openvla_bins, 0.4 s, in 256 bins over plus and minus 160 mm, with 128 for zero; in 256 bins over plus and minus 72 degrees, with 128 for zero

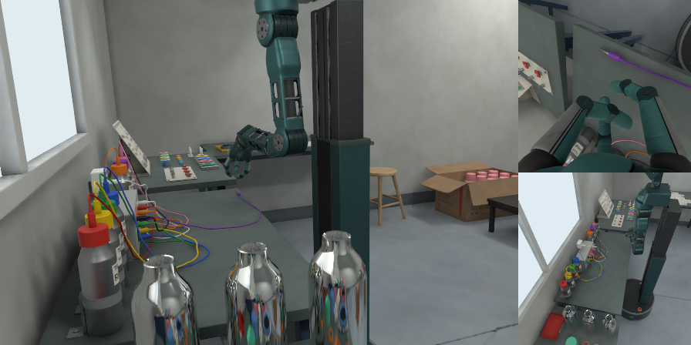R -100 3 1720, -26 78 58, -1 59 -80, 28, tips 0 29 107, 16 9 153, -16 9 152. Base. Camera 447, -5 -98 -20

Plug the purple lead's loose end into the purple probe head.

140 159 147 132 120 102 48 128 128 128 128 128 128 128 128 128 128 128 128
